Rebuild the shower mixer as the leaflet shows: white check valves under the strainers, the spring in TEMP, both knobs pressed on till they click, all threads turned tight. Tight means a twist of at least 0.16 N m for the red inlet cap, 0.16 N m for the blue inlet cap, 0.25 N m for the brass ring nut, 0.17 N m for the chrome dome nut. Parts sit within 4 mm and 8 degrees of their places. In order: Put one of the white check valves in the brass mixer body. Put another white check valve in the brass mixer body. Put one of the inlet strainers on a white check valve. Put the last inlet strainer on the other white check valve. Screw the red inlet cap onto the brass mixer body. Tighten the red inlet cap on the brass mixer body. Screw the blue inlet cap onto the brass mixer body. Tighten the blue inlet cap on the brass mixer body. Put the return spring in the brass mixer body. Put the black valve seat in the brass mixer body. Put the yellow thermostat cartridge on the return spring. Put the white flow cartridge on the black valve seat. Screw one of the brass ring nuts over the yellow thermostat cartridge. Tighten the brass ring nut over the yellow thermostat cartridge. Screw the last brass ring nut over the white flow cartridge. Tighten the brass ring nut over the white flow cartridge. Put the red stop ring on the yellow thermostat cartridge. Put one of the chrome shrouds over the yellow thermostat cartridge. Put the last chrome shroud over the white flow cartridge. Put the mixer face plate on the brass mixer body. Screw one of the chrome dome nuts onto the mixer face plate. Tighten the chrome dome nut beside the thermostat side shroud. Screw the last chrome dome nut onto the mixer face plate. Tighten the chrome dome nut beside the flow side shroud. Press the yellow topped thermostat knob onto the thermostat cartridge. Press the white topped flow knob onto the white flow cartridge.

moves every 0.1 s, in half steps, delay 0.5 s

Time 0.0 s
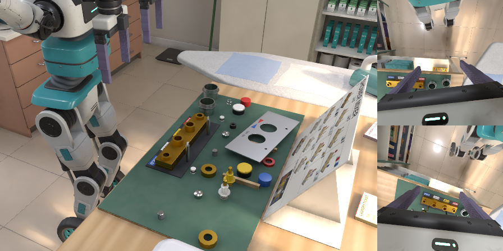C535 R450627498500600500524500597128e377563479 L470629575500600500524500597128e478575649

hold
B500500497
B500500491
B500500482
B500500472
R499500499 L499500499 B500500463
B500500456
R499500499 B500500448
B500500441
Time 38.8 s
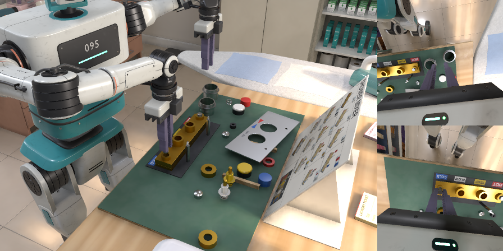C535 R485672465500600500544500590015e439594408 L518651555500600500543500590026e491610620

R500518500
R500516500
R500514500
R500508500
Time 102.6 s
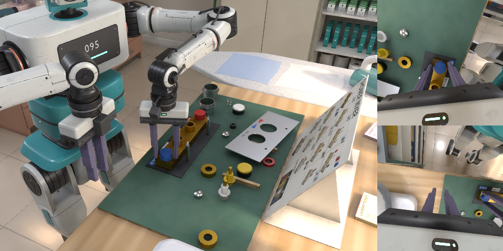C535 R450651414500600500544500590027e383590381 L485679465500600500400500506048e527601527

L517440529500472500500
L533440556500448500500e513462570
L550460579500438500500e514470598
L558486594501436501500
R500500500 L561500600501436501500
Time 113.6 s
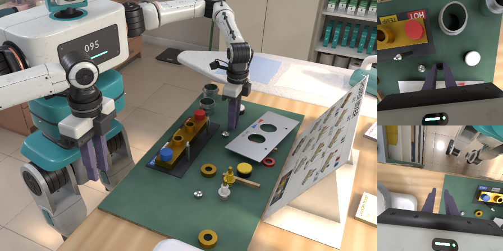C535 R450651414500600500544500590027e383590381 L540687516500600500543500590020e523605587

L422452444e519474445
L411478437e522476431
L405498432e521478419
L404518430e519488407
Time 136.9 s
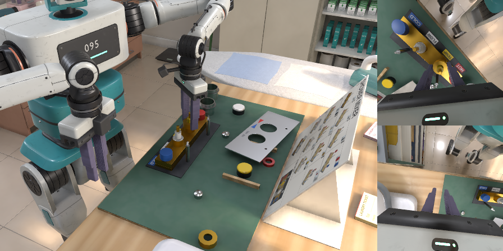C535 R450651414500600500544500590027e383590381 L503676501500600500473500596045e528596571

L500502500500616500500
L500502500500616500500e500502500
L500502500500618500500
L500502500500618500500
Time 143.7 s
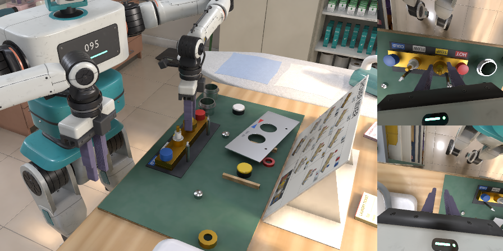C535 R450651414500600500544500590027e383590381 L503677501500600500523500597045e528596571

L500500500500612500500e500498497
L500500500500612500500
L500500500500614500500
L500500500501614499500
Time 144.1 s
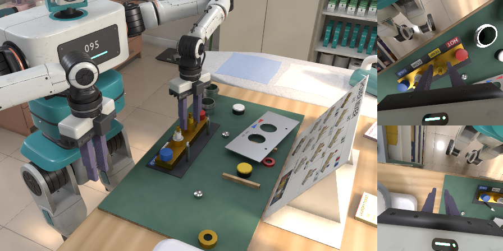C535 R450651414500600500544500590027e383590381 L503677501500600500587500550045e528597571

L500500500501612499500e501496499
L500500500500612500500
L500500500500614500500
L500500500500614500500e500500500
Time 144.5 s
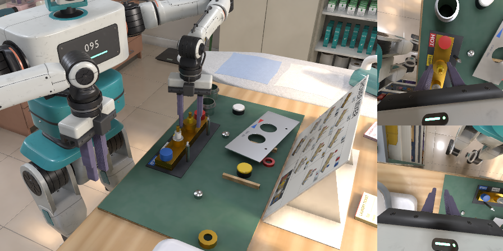C535 R450651414500600500544500590027e383590381 L503677501500600500594500467045e528597571

L500500500500612500500
L500500500500612500500
L500500500500614500500e500500500
L500500500500614500500
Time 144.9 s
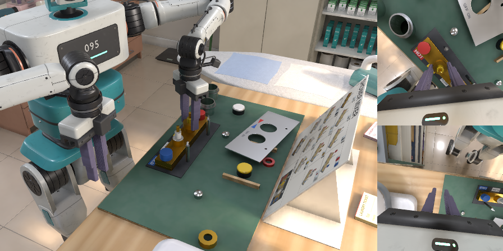C535 R450651414500600500544500590027e383590381 L503677501500600500536500407045e528598571

L500500500500612500500
L500500500500612500500e500498503
L500500500500614500500
L500500500500606500500
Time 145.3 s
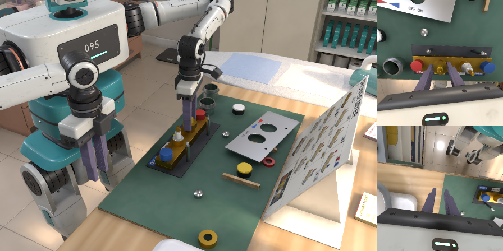C535 R450651414500600500544500590027e383590381 L503677501500600500453500412045e528598571

L500500500500566500500
hold
hold
hold
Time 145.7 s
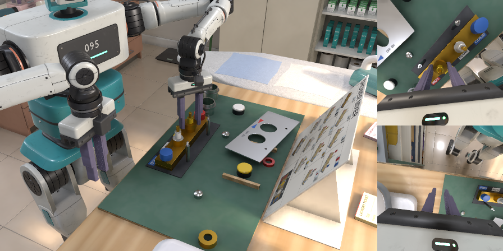C535 R450651414500600500544500590027e383590381 L503677501500600500402500478045e528598571

L500500500500500500510
L500500500500500500508
hold
hold
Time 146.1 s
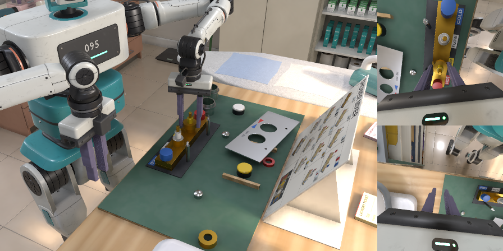C535 R450651414500600500544500590027e383590381 L503677501500600500402500518045e528599571

hold
hold
L500500500500474500500
L500500500500430500500e498492496
L500500500500398500500
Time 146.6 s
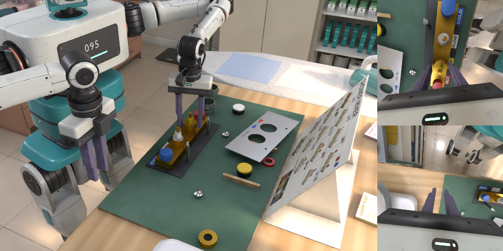C535 R450651414500600500544500590027e383590381 L503677501500600500402500518053e528599571

L500498500500388500500
L500500500500388500500
L500502500500388500500e500496497
L500500500500388500500
L500500500500388500500
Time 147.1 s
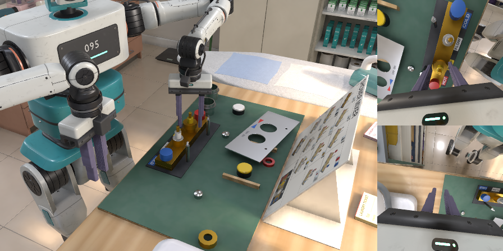C535 R450651414500600500544500590027e383590381 L503677501500600500401500483053e528598571

L500500500500386500500
L500500500500386500500e500494500
L500500500500388500500
L499500499500388500500
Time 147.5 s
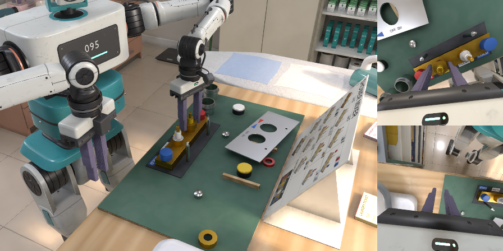C535 R450651414500600500544500590027e383590381 L503677501500600500448500414053e528598571

L500500500500388500500e498496496
L500500500501388501500
L500500500501388501500
L500500500500388500500
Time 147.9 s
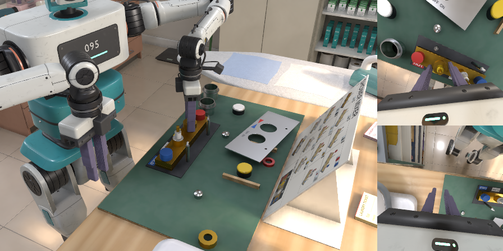C535 R450651414500600500544500590027e383590380 L503677501500600500532500405053e528597571

L500500500500388500500e500496503
L500500500500388500500
L500500500500388500500
L500500500500386500500e500496503
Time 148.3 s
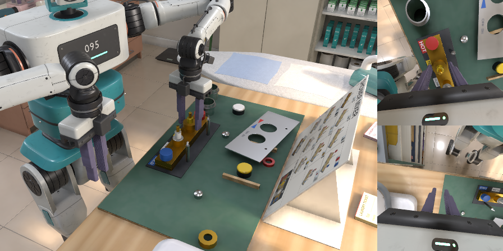C535 R449651414500600500544500590027e383590381 L503677501500600500592500461053e528597571

L500500500500386500500
L500500500500388500500
L500500500500414500500
L500500500500458500500
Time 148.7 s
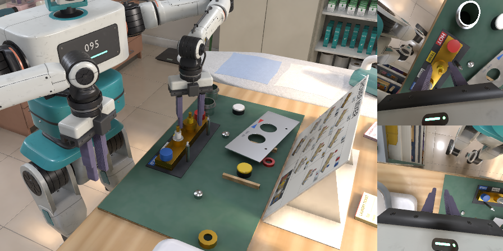C535 R450651414500600500544500590027e383590381 L503677501500600500590500544053e528597571

hold
hold
L500500500499502501460
L500500500500500500460
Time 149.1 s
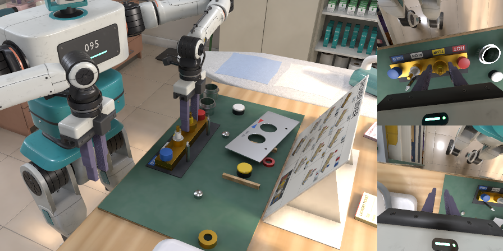C535 R450651414500600500544500590027e383590380 L503677501500600500527500596053e528597571

L500500500500500500460e499490499
Le499492499
hold
hold
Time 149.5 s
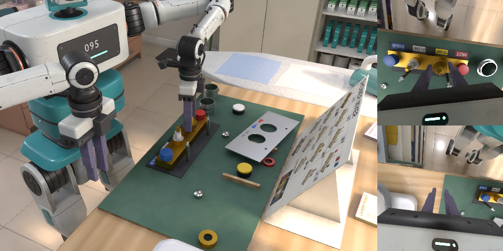C535 R450651414500600500544500590027e383590381 L503677501500600500517500598053e528597571

L500500500500500500460
L500500500500500500490
L500500500500508500490
L500500500500548500490
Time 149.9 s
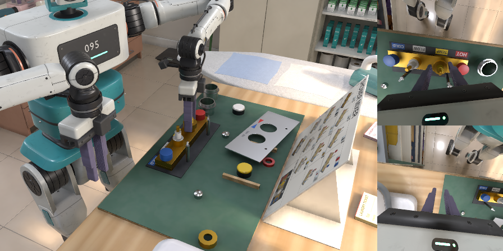C535 R449651414500600500544500590027e383590381 L503677501500600500518500598052e528596571

L500500500500590500500
L500500500500608500500
L500500500500612500500e500498503
L500500500500612500500
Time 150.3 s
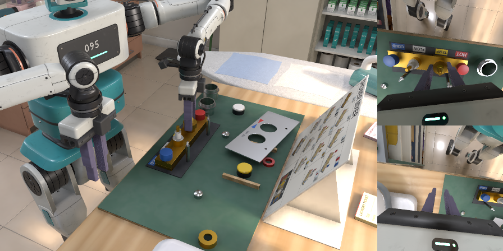C535 R450651414500600500544500590027e383590381 L503677501500600500520500598045e528596571

L500500500500612500500
L500500500500614500500e500498497
L500500500500614500500
L500500500500612500500
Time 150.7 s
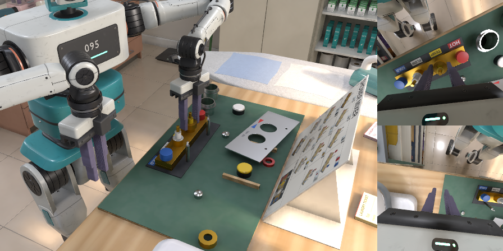C535 R450651414500600500544500590027e383590381 L503677501500600500582500558045e528597571

L500500500500612500500
L500500500500614500500e500498500
L500500500500614500500
L500500500500612500500
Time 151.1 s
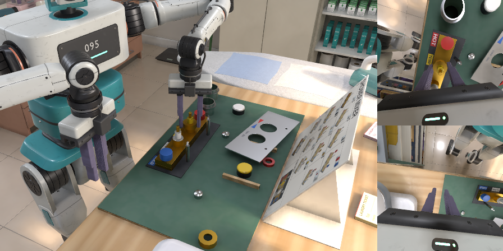C535 R450651414500600500544500590027e383590381 L503677501500600500597500476045e528597571

L500500500500612500500e500498500
L500500500500612500500
L500500500500612500500
L500500500500614500500
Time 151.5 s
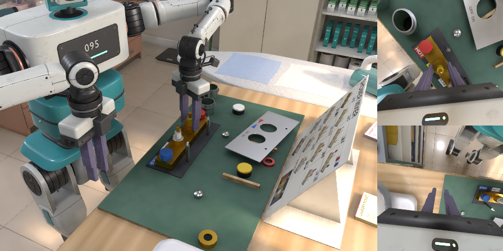C535 R450651414500600500544500590027e383590380 L503677501500600500545500411045e528597571

L500500500500614500500e500498500
L500500500500612500500
L500500500500612500500
L500500500500612500500e500498503
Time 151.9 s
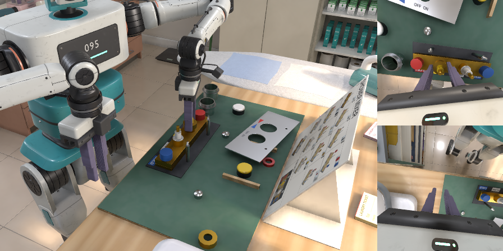C535 R450651414500600500544500590027e383590381 L503677501500600500463500407045e528598571

L500500500500606500500
L500500500500566500500
hold
L500500500500504500500
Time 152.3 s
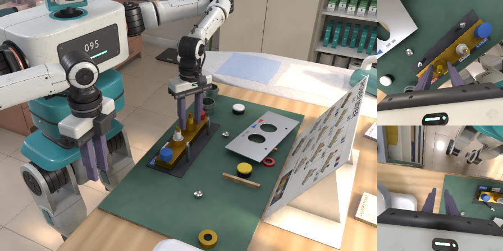C535 R450651414500600500544500590027e383590381 L503677501500600500405500468045e528598571

hold
hold
L500500500500500500510
L500500500500500500508
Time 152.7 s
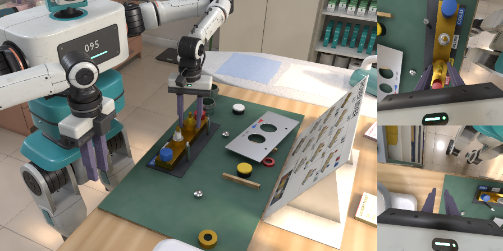C535 R450651414500600500544500590027e383590381 L503677501500600500402500518045e528598571

hold
hold
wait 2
L500500500500492500500
L500500500500452500500
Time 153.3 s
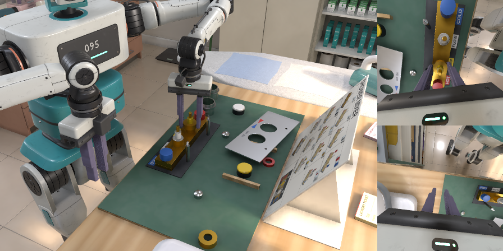C535 R450651414500600500544500590027e383590381 L503677501500600500402500518051e528598571

L500500500500410500500e500496500
L500500500500390500500
L500500500500388500500
L500500500500388500500e500498500
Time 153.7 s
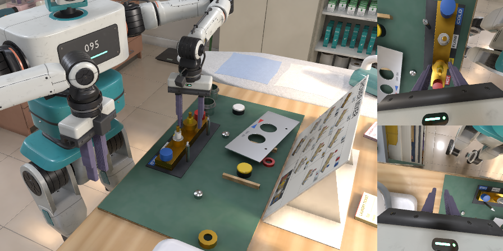C535 R450651414500600500544500590027e383590381 L503677501500600500401500516053e528598571

L500500500500388500500
L500500500500388500500
L500500500500386500500e498496496
L500500500501386499500
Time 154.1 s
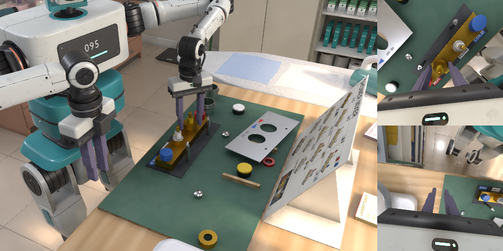C535 R450651414500600500544500590027e383590380 L503677501500600500417500444053e528598571

L500500500500388500500
L500498500500388500500
L500500500500388500500e500494497
L500500500500388500500
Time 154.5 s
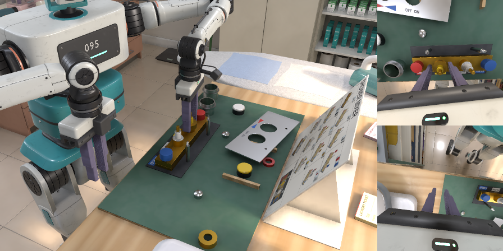C535 R450651414500600500544500590027e383590381 L503677501500600500489500401053e528598571

L500500500500388500500
L499500501500388500500e500498503
L500500500500388500500
L500500500500388500500
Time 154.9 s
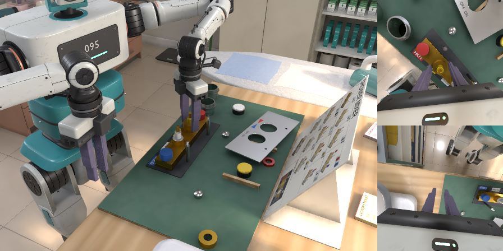C535 R450651414500600500544500590027e383590381 L503677501500600500568500426053e528597571

L500500500501388501500e500496500
L500500500500386500500
L500500500500386500500
L500500500499388501500e499498504
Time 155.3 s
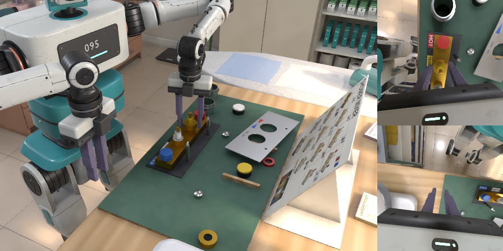C535 R450651414500600500544500590027e383590381 L503677501500600500600500503053e528597571

L500500500500396500500
L500500500500436500500
L500500500500478500500
L500500500
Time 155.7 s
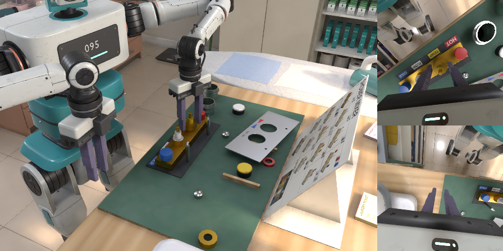C535 R449651414500600500544500590027e383590381 L503677501500600500563500578053e528597571

hold
L500500500500500500460
L500500500500500500460
L500500500500500500460
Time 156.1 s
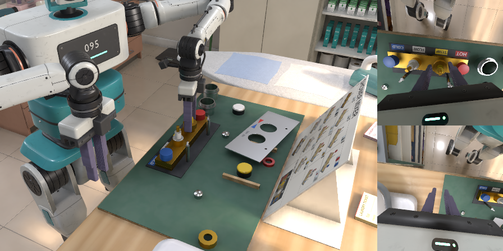C535 R450651414500600500544500590027e383590380 L503677501500600500518500598053e528597571

hold
L500500500500500500460
L500500500500500500490
L500500500500508500490
L500500500500548500490
L500500500500590500500e500498503
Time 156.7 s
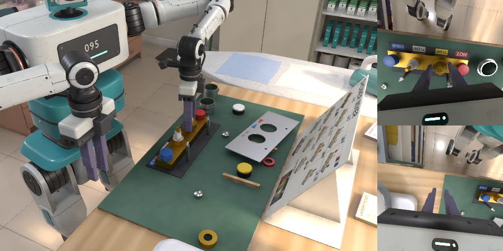C535 R450651414500600500544500590027e383590380 L503677501500600500518500598045e528597571

L500500500500608500500
L500500500500610500500
L500500500500612500500e500502500
L500500500500612500500
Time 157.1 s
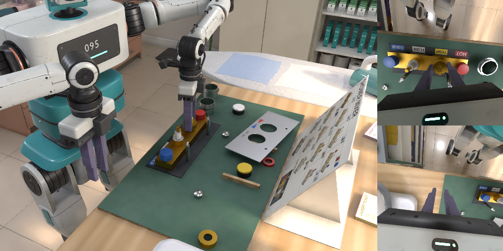C535 R450651414500600500544500590027e383590381 L503677501500600500533500594045e528597571

L500500500500612500500
L500500500500612500500e500498500
L500500500500612500500
L500500500500612500500
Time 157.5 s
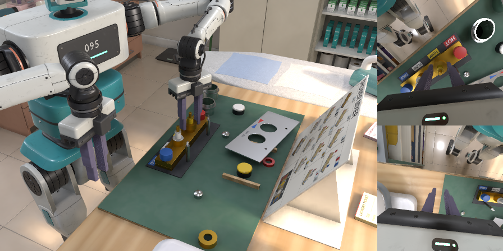C535 R450651414500600500544500590027e383590381 L503677501500600500592500539045e528597571

L500500500500612500500e500498500
L500500500500612500500
L500500500501612499500
L500500500501612499500
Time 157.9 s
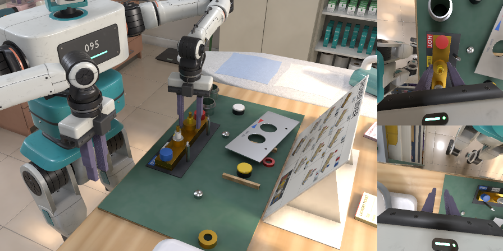C535 R450651414500600500544500590027e383590381 L503677501500600500590500457045e528597571

L500500500500612500500e500498503
L500500500500612500500
L500500500500612500500
L500500500500606500500e500498503
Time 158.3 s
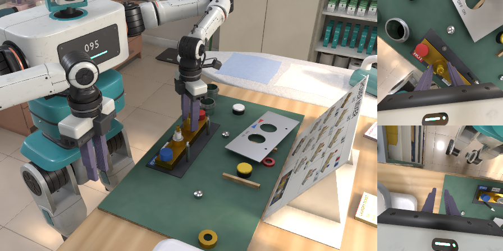C535 R450651414500600500544500590027e383590381 L503677501500600500527500404045e528598571

L500500500500582500500
L500500500500556500500
L500500500500544500500
L500500500500544500500
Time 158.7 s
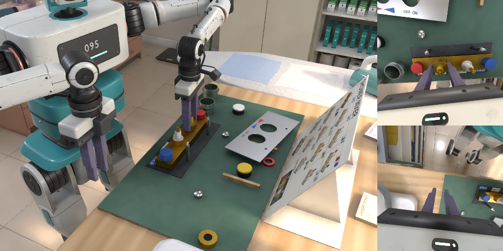C535 R450651414500600500544500590027e383590381 L503677501500600500445500416045e528598571

L500500500500546500500
L500500500500546500500
L500500500500546500500
L500500500500542500500
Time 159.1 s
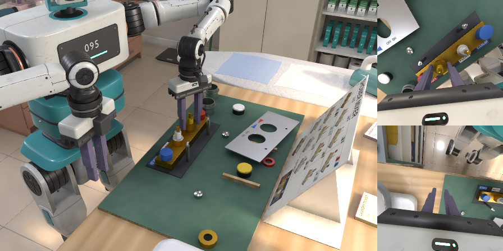C535 R450651414500600500544500590027e383590380 L503677501500600500413500450045e528598571

L501500499500528500500e500494500
hold
L500500500
hold
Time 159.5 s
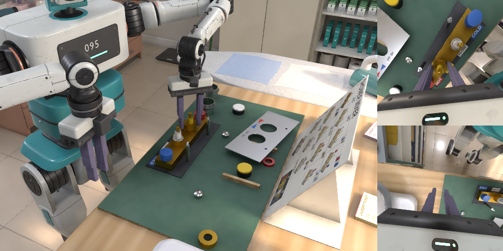C535 R450651414500600500544500590027e383590380 L503677501500600500402500480045e528599571

L500500500500504500512
hold
hold
hold
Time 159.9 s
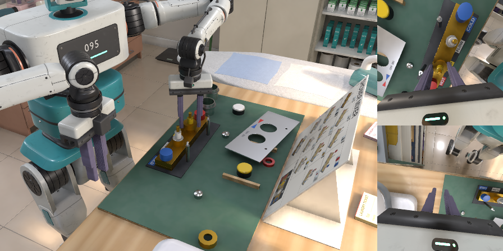C535 R450651414500600500544500590027e383590381 L503677501500600500400500491044e528598571

hold
hold
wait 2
R522506493500502500531 L500444500
R545514486500506500500 L502394504500492500500
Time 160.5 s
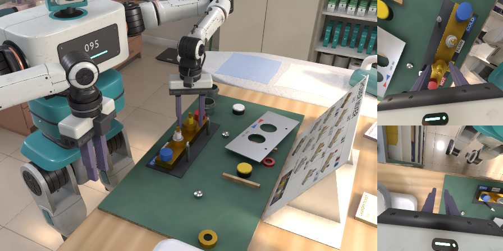C535 R450651414500600500544500590027e383590381 L503677501500600500400500493056e528598571

R557518484500508500500 L505410518500454500500
R563520484499508499500 L508452534500412500500e483482541
R570524482499506499500 L513474546501392501500e479490551
R574526480499506499500 L514480550501390501500e476500557
R574530480500508500500 L513482552501390501500e475508558
